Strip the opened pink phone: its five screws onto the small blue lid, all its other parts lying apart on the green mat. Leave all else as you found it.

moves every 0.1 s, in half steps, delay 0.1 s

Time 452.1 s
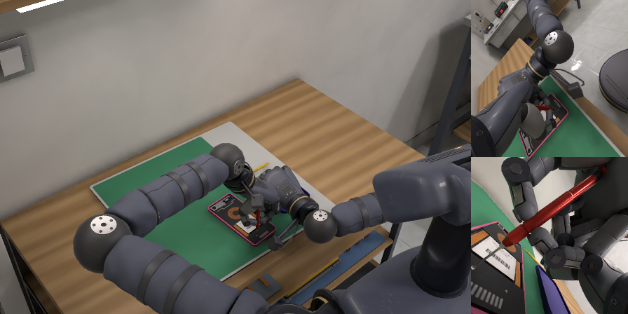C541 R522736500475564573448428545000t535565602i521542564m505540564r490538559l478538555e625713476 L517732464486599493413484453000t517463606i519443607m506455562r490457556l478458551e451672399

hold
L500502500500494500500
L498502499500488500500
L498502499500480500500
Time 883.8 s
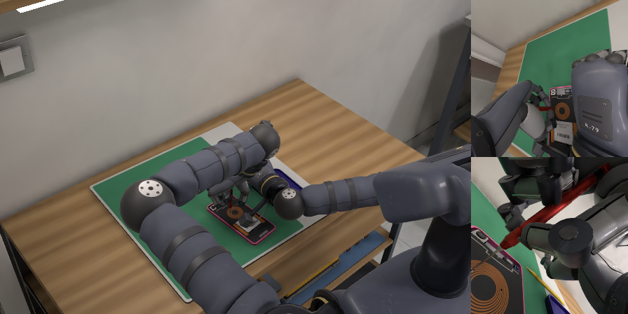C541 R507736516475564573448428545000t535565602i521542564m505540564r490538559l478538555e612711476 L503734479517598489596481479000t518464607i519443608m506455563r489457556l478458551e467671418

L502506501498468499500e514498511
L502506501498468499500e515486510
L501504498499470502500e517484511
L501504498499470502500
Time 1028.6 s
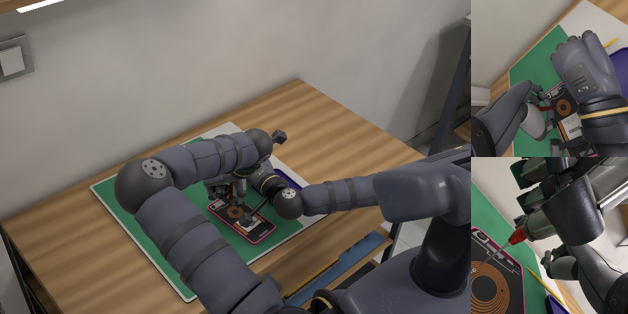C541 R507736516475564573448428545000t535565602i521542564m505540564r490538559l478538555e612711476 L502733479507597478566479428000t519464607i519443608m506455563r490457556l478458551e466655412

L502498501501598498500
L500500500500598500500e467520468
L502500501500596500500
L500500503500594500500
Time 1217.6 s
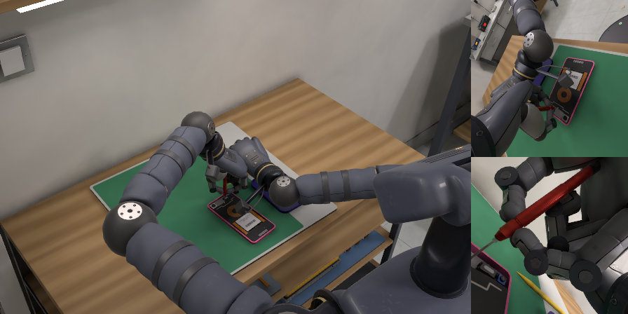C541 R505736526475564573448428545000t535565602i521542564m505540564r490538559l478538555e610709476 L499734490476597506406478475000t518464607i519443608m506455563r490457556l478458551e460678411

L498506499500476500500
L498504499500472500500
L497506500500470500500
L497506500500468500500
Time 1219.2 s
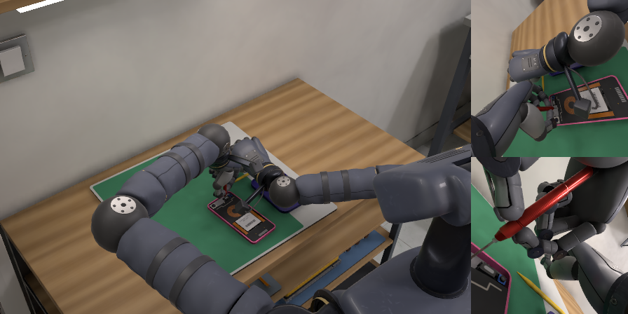C541 R505736526475564573448428545000t535565602i521542564m505540564r490538559l478538555e610709476 L498734489482597485462479410000t518464607i519443608m506455563r490457556l478458551e457669407

L498506499499470502500e508484506
L500506500500472500500
L500504500500476500500
L500504500500482500500
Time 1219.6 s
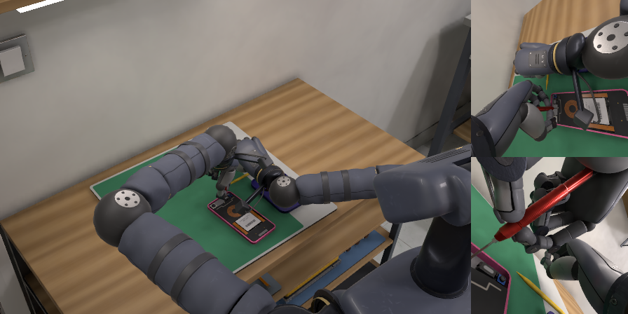C541 R505736526475564573448428545000t535565602i521542564m505540564r490538559l478538555e610709476 L498734489484597482479479404000t518464607i519443608m506455563r490457556l478458551e458667408

hold
hold
hold
hold
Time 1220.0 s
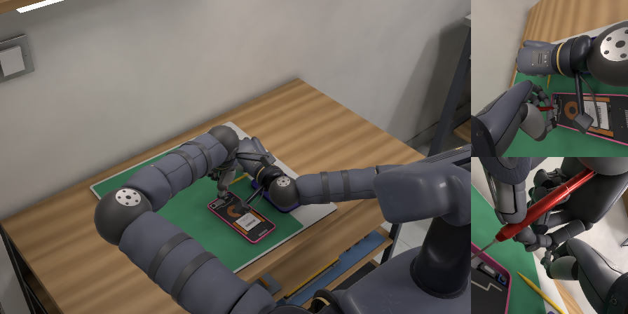C541 R505736526475564573448428545000t535565602i521542564m505540564r490538559l478538555e610709476 L498734489485597481485479403000t518464607i519443608m506455563r490457556l478458551e458666408

L500506500497496500500
L498506499497490500500
L498504499500484500500
L498504499500480500500
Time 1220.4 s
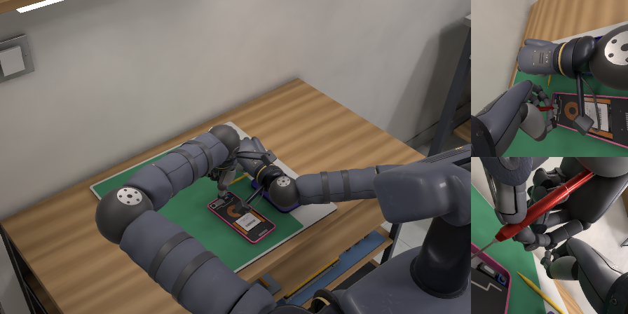C541 R505736526475564573448428545000t535565602i521542564m505540564r490538559l478538555e610709476 L498734489486597480489478403000t518464607i519443608m506455563r490457556l478458551e459666409

L500506500500476500500
L500506500500472500500
L500504497499470502500
L500504497499468502500
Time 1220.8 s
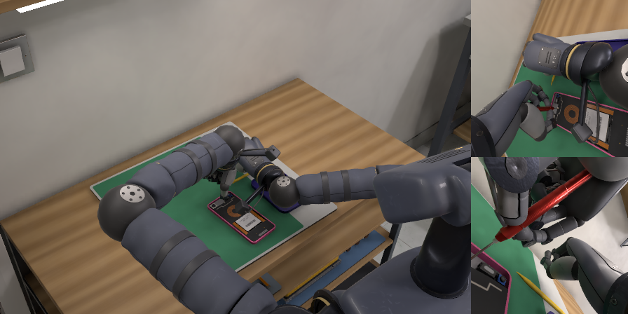C541 R505736526475564573448428545000t535565602i521542564m505540564r490538559l478538555e610709476 L498734489491597478508479403000t518464607i519443608m506455563r490457556l478458551e460665409

L500506500500468500500
L501506498500470500500e511490509
L501504498500470500500
L500506500497470500500
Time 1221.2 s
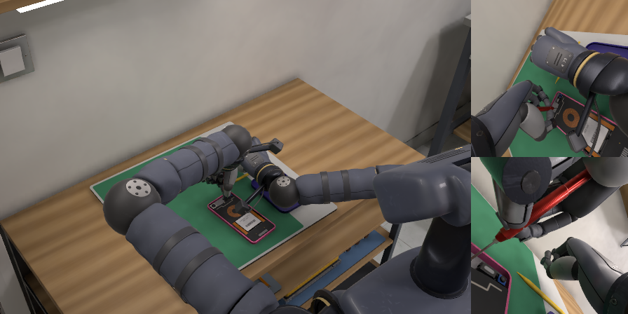C541 R505736526475564573448428545000t535565602i521542564m505540564r490538559l478538555e610709476 L498734488496597477530479407000t518464607i519443608m506455563r490457556l478458551e462664411

L500506500497470500500
L501504498500468500500
L500504497500468500500
L501506498500470500500
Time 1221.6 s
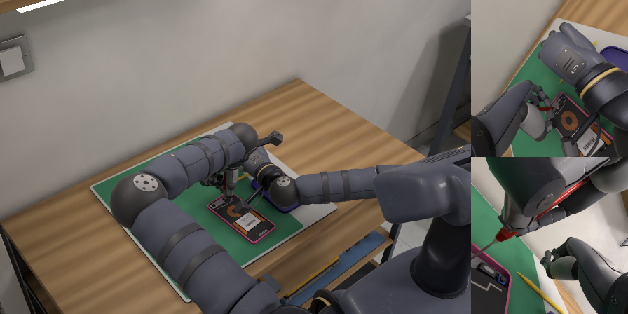C541 R505736526475564573448428545000t535565602i521542564m505540564r490538559l478538555e610709476 L498734488502597476553479418000t518464607i519443608m506455563r490457556l478458551e465663414

L501506498499470502500
L501504498499470502500
L501506498500470500500e515494513
L501506498498470499500
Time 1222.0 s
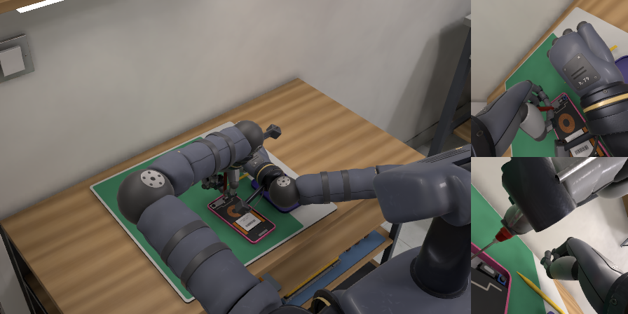C541 R505736526475564573448428545000t535565602i521542564m505540564r490538559l478538555e610709476 L499734488506597477568479430000t518464607i519443608m506455563r490457556l478458551e467663416

L501504498498468499500
L501506498500468500500
L501506498499470502500
L501504498497470500500
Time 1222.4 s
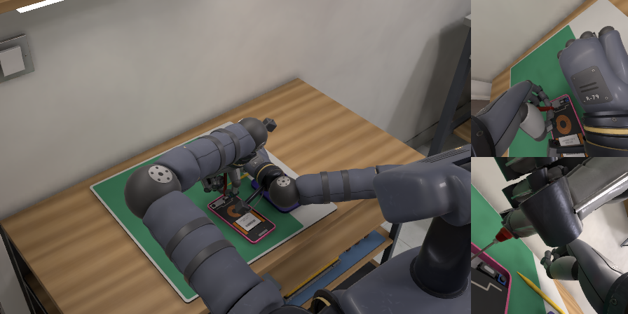C541 R505736526475564573448428545000t535565602i521542564m505540564r490538559l478538555e610709476 L499734488512597479582479447000t518464607i519443608m506455563r490457556l478458551e469663418

L501504498498470499500
L501506498500470500500
L501506498500468500500
L501504498498468499500
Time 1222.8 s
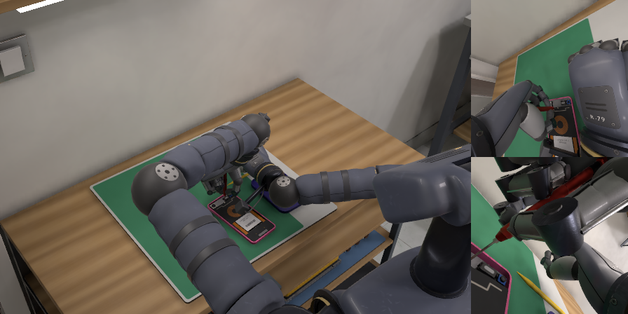C541 R505736526475564573448428545000t535565602i521542564m505540564r490538559l478538555e610709476 L499734488516597483592479467000t518464607i519443608m506455563r490457556l478458551e472663421

L501506498498470499500
L501506498499470502500e515498510
L501504498499470502500
L503504500500470500500
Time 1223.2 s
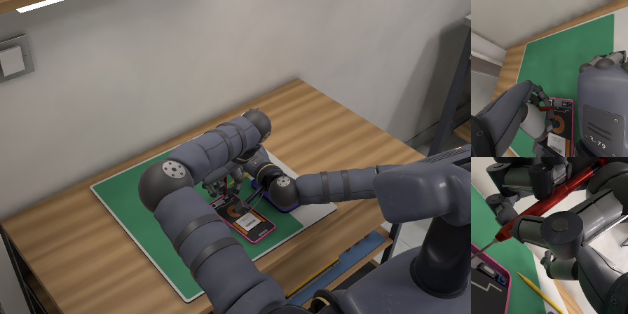C541 R505736526475564573448428545000t535565602i521542564m505540564r490538559l478538555e610709476 L500734488520597487597479488000t518464607i519443608m506455563r490457556l478458551e474664423

L502506501498468499500
L501506498498468499500
L501504498500470500500
L501506498500472500500
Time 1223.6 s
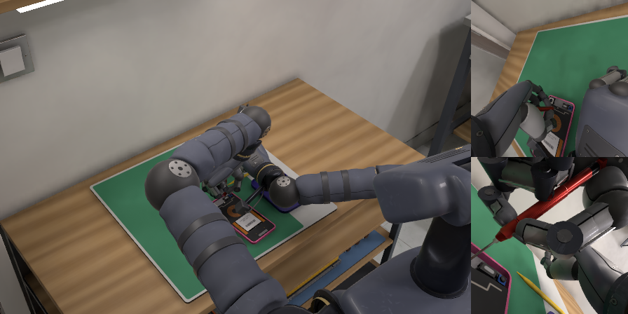C541 R505736526475564573448428545000t535565602i521542564m505540564r490538559l478538555e610709476 L500734488523597492597478511000t518464607i519443608m506455563r490457556l478458551e477665425

L500506500498476499500
L500504500498482499500
hold
hold
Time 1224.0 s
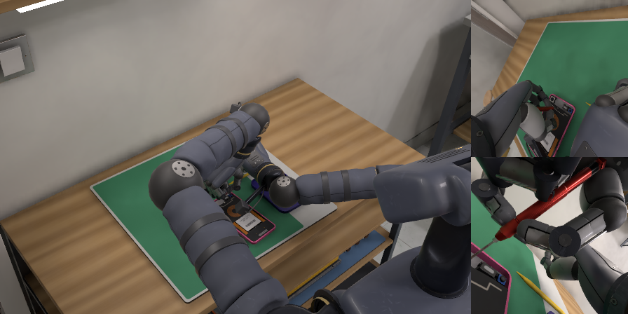C541 R505736526475564573448428545000t535565602i521542564m505540564r490538559l478538555e610709476 L500734488524597495594478526000t518464607i519443608m506455563r490457556l478458551e478666426

hold
hold
L502502501
L500498500500502500500
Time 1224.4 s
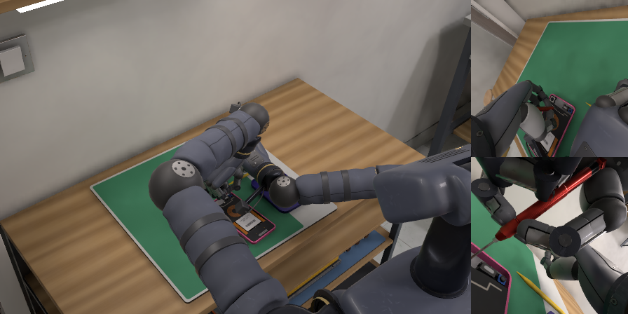C541 R505736526475564573448428545000t535565602i521542564m505540564r490538559l478538555e610709476 L500734488524597495594478526000t518464607i519443608m506455563r490457556l478458551e478666426

L500496500500514500500
L498494499500530500500
L497492500500552500500e484480484
L497494500500570500500
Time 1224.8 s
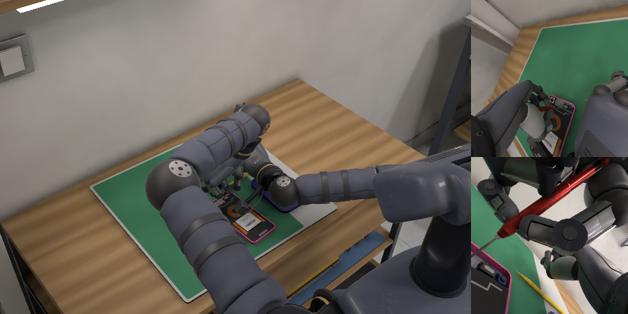C541 R505736526475564573448428545000t535565602i521542564m505540564r490538559l478538555e610709476 L500733488523597491597478510000t518464607i519443608m506455563r490457556l478458551e477666425

L499498502500584500500
L497500503500594500500
L497498503500598500500e461492465
L499498502500598500500
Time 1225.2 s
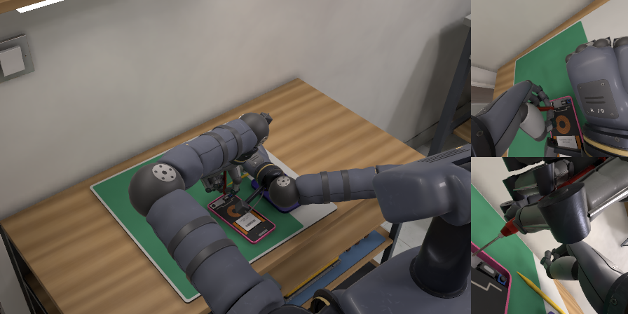C541 R505736526475564573448428545000t535565602i521542564m505540564r490538559l478538555e610709476 L499733488512597479583478449000t518464607i519443608m506455563r490457556l478458551e471663420

L500500503500598500500e461500462
L500500503501598498500
L500500503501598498500
L500500503500598500500e469516469
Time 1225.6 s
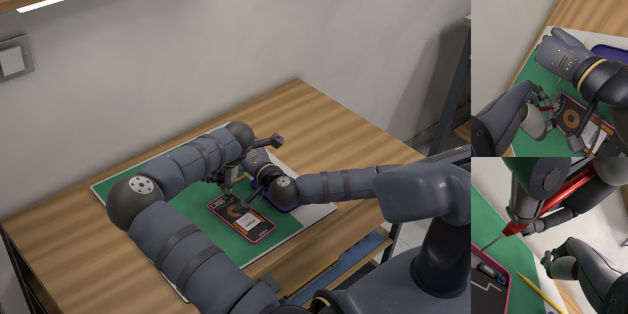C541 R505736526475564573448428545000t535565602i521542564m505540564r490538559l478538555e610709476 L498733488495597476527478406000t518464607i519443608m506455563r490457556l478458551e463663412

L500500503500598500500
L502500501500598500500
L502500501500598500500
L502500501500598500500
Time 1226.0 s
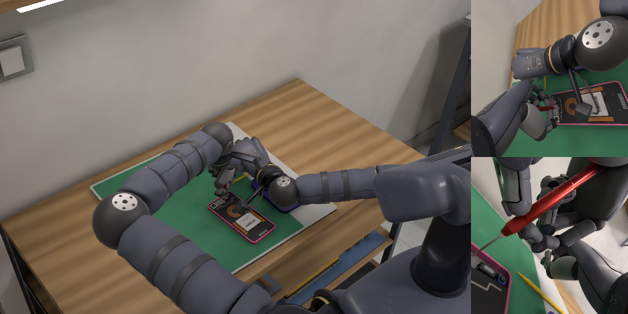C541 R505736526475564573448428545000t535565602i521542564m505540564r490538559l478538555e610709476 L498733489480597485456478413000t518464607i519443608m506455563r490457556l478458551e457668407

L503502503500600500500e507530514
L504502501500598500500
L504502501501588498500
L503502500501574498500
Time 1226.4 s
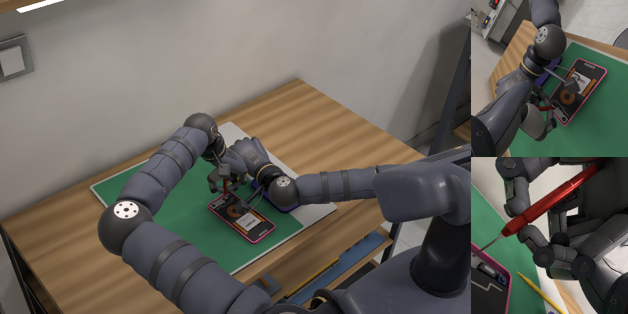C541 R505736526475564573448428545000t535565602i521542564m505540564r490538559l478538555e610709476 L499733490476597502409478464000t518464607i519443608m506455563r490457556l478458551e458675410

L501502498500554500500
L501502498502534501500
L501500498500516500500
L500500500499502502500
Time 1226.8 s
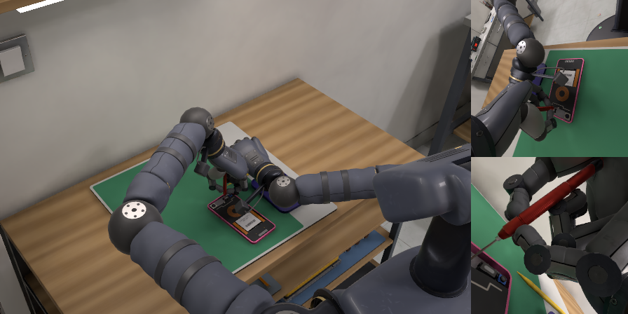C541 R505736526475564573448428545000t535565602i521542564m505540564r490538559l478538555e610709476 L499734490479597511402479497000t518464607i519443608m506455563r490457556l478458551e461679413

L500502500499492502500e500492500
L500502500500490500500e497494497
L498500499500488500500e494498492
L498502499500486500500
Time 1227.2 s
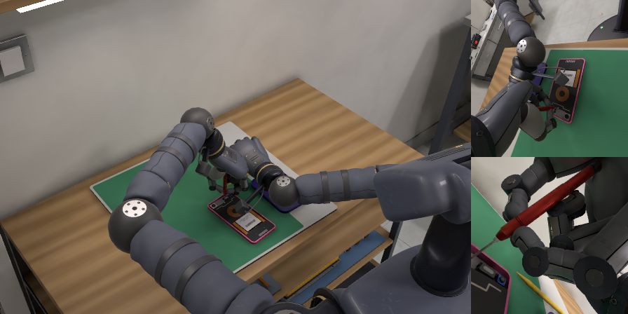C541 R505736526475564573448428545000t535565602i521542564m505540564r490538559l478538555e610708476 L499734490478597509403478493000t518464607i519443608m506455563r490457556l478458551e461678413

L500502500500486500500
L500502500500488500500
L500502500500488500500
L500502500500490500500
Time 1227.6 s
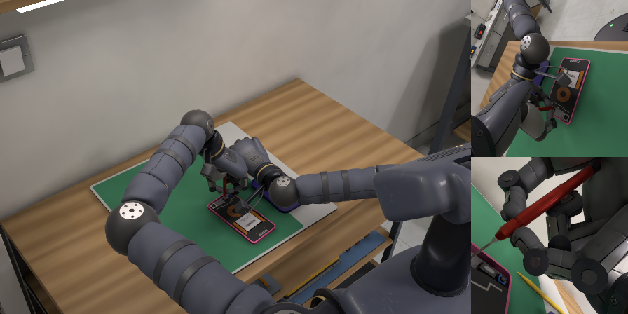C541 R505736526475564573448428545000t535565602i521542564m505540564r490538559l478538555e610708476 L499734490477597507404479483000t518464607i519443608m506455563r490457556l478458551e460678412

hold
L500502500500498500500
hold
hold
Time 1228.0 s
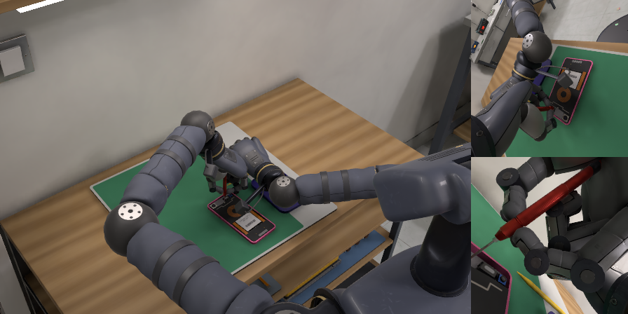C541 R505736526475564573448428545000t535565602i521542564m505540564r490538559l478538555e610708476 L499734490477597506405478479000t518464607i519443608m506455563r490457556l478458551e460678412

L500504500500496500500
L500504500500490500500
L500504500500486500500
Re499500502 L498506499500482500500e495490493
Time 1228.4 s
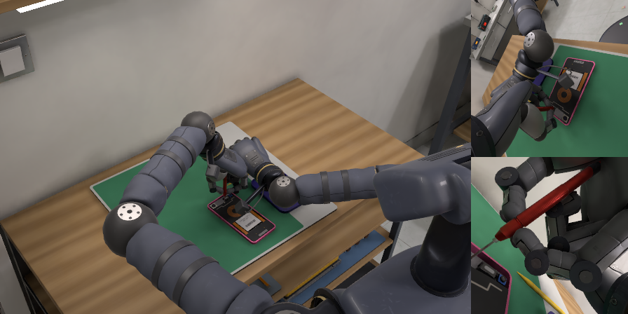C541 R505736526475564573448428545000t535565602i521542564m505540564r490538559l478538555e610708476 L499734490476597505406479475000t518464607i519443608m506455563r490457556l478458551e460678411

L498506499500476500500
L498504499500472500500
L497504500500470500500
L499506502500468500500
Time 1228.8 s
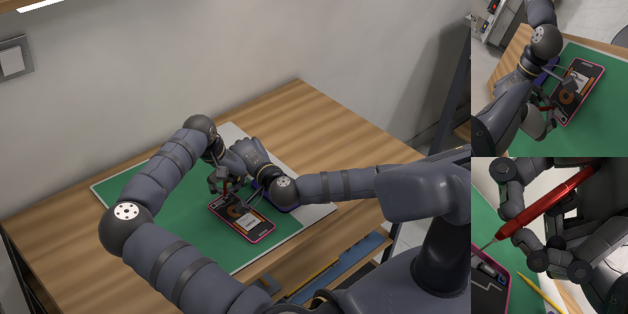C541 R505736526475564573448428545000t535565602i521542564m505540564r490538559l478538555e610708476 L498734490476597501412479458000t518464607i519443608m506455563r490457556l478458551e458676410

L498506499500468500500
L498504499500470500500
L498506499500470500500
L498506499499470502500
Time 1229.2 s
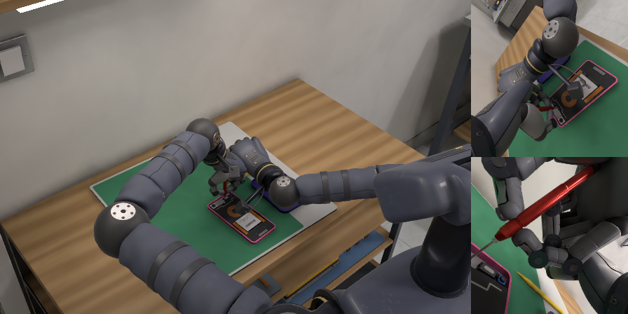C541 R505736526475564573448428545000t535565602i521542564m505540564r490538559l478538555e610708476 L498734490477597496424479438000t518464607i519443608m506455563r490457556l478458551e457674408

L498504499499470502500e500484497
L497506500500470500500
L498506499500470500500
L498504499500470500500
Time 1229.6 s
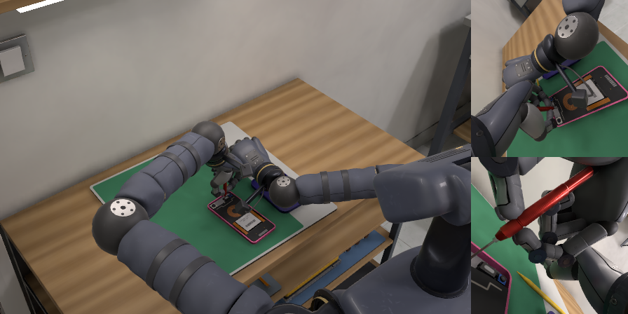C541 R505736526475564573448428545000t535565602i521542564m505540564r490538559l478538555e610708476 L498734490478597490440479423000t518464607i519443608m506455563r490457556l478458551e457672407

L498506499500470500500
L498504499499468502500e503484500
L498504499499468502500
L500506500500470500500
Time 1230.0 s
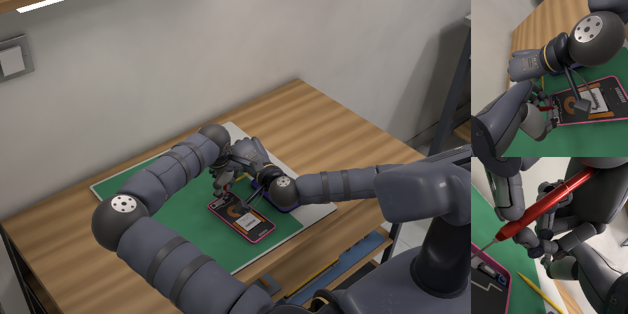C541 R505736526475564573448428545000t535565602i521542564m505540564r490538559l478538555e610708476 L498734489481597485460479411000t518464607i519443608m506455563r490457556l478458551e457669407

L498504499500470500500
L498504499499470502500
L500506500499478502500
L500504500500484500500
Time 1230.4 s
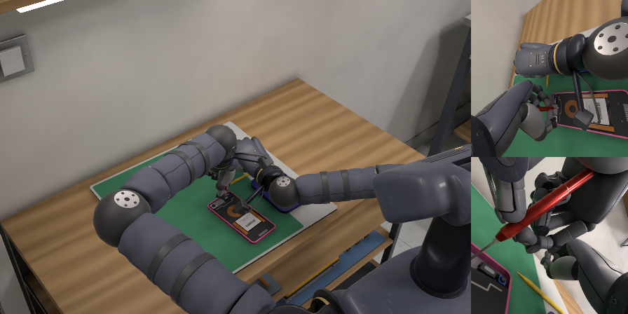C541 R505736526475564573448428545000t535565602i521542564m505540564r490538559l478538555e610708476 L498734489484597482480479404000t518464607i519443608m506455563r490457556l478458551e458667408

hold
hold
hold
hold
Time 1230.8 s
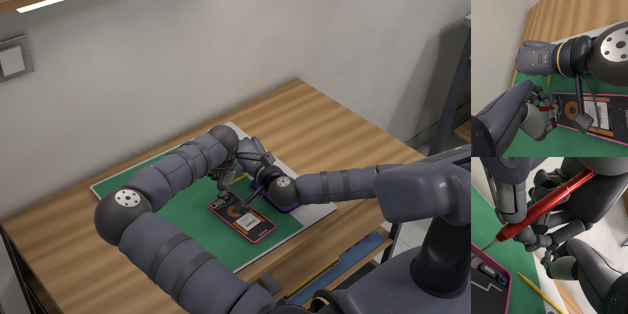C541 R505736526475564573448428545000t535565602i521542564m505540564r490538559l478538555e610708476 L498734489486597481485479403000t518464607i519443608m506455563r490457556l478458551e458667408

hold
L500504500500496500500
L500504500500490500500
L498504499499484502500e506490505
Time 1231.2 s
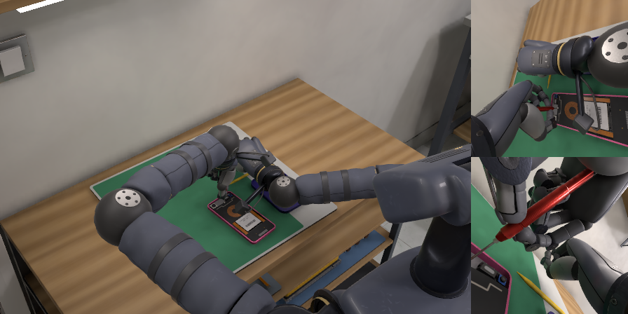C541 R505736526475564573448428545000t535565602i521542564m505540564r490538559l478538555e610708476 L498734489486597481487479403000t518464607i519443608m506455563r490457556l478458551e458667408

L498504499497480500500
L500506500500476500500
L498504499500472500500
L500504497500470500500
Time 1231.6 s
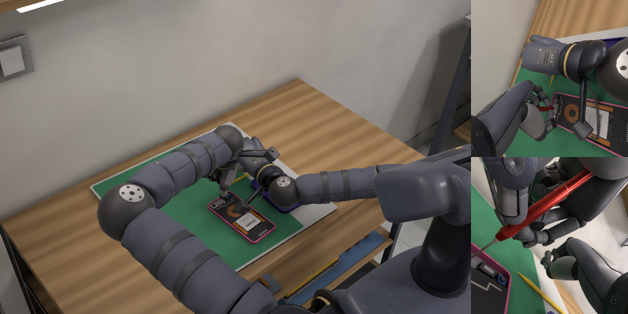C541 R505736526475564573448428545000t535565602i521542564m505540564r490538559l478538555e610708476 L498734489489597479503479402000t518464607i519443608m506455563r490457556l478458551e459665409

L500506500499470502500
L500504500499470502500
L500504497500470500500e511490509
L500506497500470500500
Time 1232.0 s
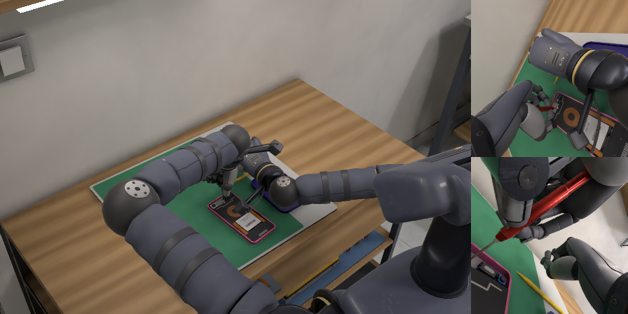C541 R505736526475564573448428545000t535565602i521542564m505540564r490538559l478538555e610708476 L498734488494597477525479405000t518464607i519443608m506455563r490457556l478458551e461664411

L500504500497470500500
L500504500497470500500
L501504498500470500500
L500504497500468500500
